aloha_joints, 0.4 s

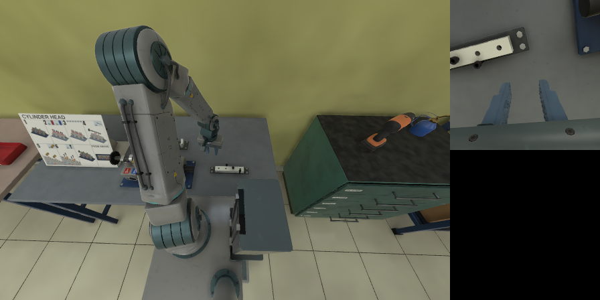R joints 79 27 -23 130 23 27 -20, 4 -374 118, 0 0 -100, 99 -17 0, 34. Torso joints 604. Base. Head -89 54. Camera -75 77 765, 1 -58 -81, -100 -2 0
[1.375, 0.469, -0.396, 2.267, 0.396, 0.467, -0.347, 0.31, 0.604, 0.000, 0.000, 0.000, -1.547, 0.947]

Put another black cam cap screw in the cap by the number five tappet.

[1.773, 0.537, -0.175, 2.294, 0.270, 0.323, -1.031, 0.31, 0.604, 0.000, 0.000, 0.000, -1.546, 0.947]
